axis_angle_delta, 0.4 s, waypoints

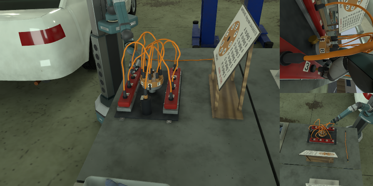R 739 -385 960, 19 -62 -76, 98 16 11, 4, tips 13 32 124, 16 56 125, 7 45 63. Base. Camera 1786 -1186 1660, -65 52 -55, 66 75 -7

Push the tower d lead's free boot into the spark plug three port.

position: 0.1 0.0 -0.4; rotation: 0.84 -0.32 -0.44 2.1; gripper: 0.0; thumb: 0.4 1.8 -0.6; index: 0.2 -1.5 -0.6; middle: 0.0 0.0 0.0
base: 0.0 0.0 0.0
